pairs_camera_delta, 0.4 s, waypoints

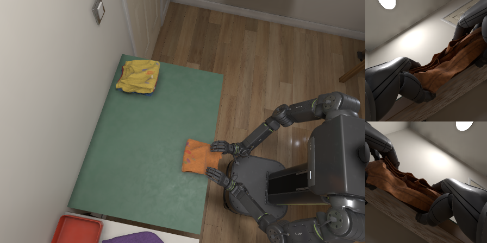R 161 159 1199, -99 10 10, -13 -34 -93, 34, tips 13 19 104, 18 65 106, 4 65 105, -11 68 102, -23 62 92. L 138 257 1162, -89 -36 28, 11 43 89, 35, tips 12 -21 105, 17 -68 105, 3 -70 105, -11 -70 102, -23 -68 92. Base. Camera 1155, 7 -36 -93

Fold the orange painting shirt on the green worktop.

R: position x=+11 y=+0 z=-4 rotation rx=+0.4 ry=+1.4 rz=-0.5 grip=-2 thumb thumb_x=+0 thumb_y=+1 thumb_z=+0 index index_x=+0 index_y=-2 index_z=+0 middle middle_x=-1 middle_y=-2 middle_z=+0 ring ring_x=+0 ring_y=+0 ring_z=+0 little little_x=+0 little_y=+0 little_z=+0 | L: position x=+12 y=+0 z=-6 rotation rx=-0.7 ry=+1.3 rz=-0.2 grip=-6 thumb thumb_x=+1 thumb_y=-5 thumb_z=-1 middle middle_x=+0 middle_y=+0 middle_z=+0 ring ring_x=+0 ring_y=+0 ring_z=+0 little little_x=+0 little_y=+0 little_z=+0
